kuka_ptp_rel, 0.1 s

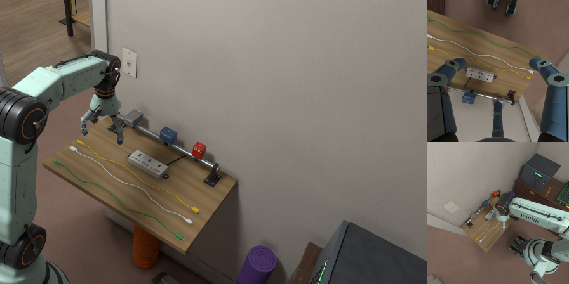R joints -10 0 97 -1 75 -68, 401 69 295, 0 0 -100, 19 98 0, 121, tips 0 -69 147, 59 34 147, -59 34 147. Torso joints 270. Base. Camera -295 -591 1150, 69 27 -67, 49 -85 16

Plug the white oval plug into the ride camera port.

PTP_REL {A1 1.71, A2 0.20, A3 0.65, A4 0.19, A5 -0.88, A6 6.33}
GRIP(103.5)
SET_thumb({thumb_x 0.0, thumb_y 1.2, thumb_z 0.1})
SET_index({index_x -2.8, index_y -1.8, index_z 0.2})
SET_middle({middle_x 2.8, middle_y -1.8, middle_z 0.2})
